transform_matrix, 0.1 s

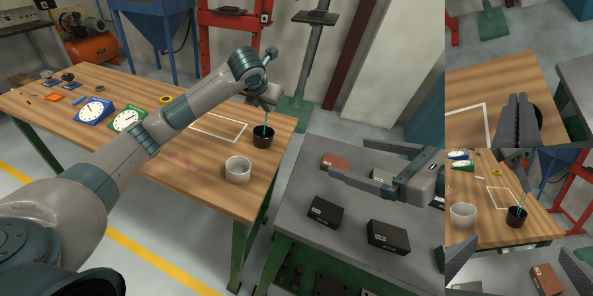R 604 -74 1027, 47 76 -44, 88 -45 15, 128. L 757 190 1006, 65 -9 -76, -14 -99 0, 3. Camera 129 38 1408, 65 34 -68, 46 -89 0
right matrix: 0.084 0.878 0.471 0.604 0.458 -0.454 0.764 -0.074 0.885 0.152 -0.440 1.027; gripper: 0.128
left matrix: 0.748 -0.141 0.649 0.757 -0.107 -0.990 -0.092 0.190 0.655 -0.001 -0.755 1.006; gripper: 0.003

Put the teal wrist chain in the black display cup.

right matrix: 0.083 0.878 0.472 0.604 0.458 -0.454 0.764 -0.074 0.885 0.153 -0.440 1.027
left matrix: 0.747 -0.141 0.650 0.756 -0.107 -0.990 -0.093 0.190 0.657 0.000 -0.754 0.953; gripper: 0.000
